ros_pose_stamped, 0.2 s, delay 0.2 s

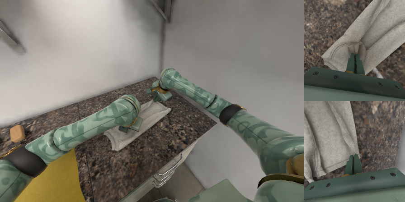R 594 -207 441, 39 16 -91, 84 35 42, 2. L 460 -20 444, 37 2 -93, -55 -80 -24, 3. Base. Head -20 43. Camera 169 -29 860, 69 -25 -68, -34 -94 0
right_pose: {position: {x: 0.5938, y: -0.2068, z: 0.4411}, orientation: {x: 0.541, y: 0.813, z: 0.181, w: 0.120}}
right_gripper: {position: 0.0025}
left_pose: {position: {x: 0.4602, y: -0.0198, z: 0.4438}, orientation: {x: -0.931, y: 0.311, z: -0.177, w: 0.070}}
left_gripper: {position: 0.0027}
base: {forward: 0.0000, left: 0.0000, turn_left: 0.000}
head: {pan: -0.351, tilt: 0.752}

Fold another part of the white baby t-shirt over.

right_pose: {position: {x: 0.5935, y: -0.2067, z: 0.4407}, orientation: {x: 0.540, y: 0.813, z: 0.181, w: 0.122}}
right_gripper: {position: 0.0020}
left_pose: {position: {x: 0.4581, y: -0.0205, z: 0.4440}, orientation: {x: -0.931, y: 0.311, z: -0.176, w: 0.070}}
left_gripper: {position: 0.0018}
base: {forward: 0.0001, left: 0.0000, turn_left: 0.000}
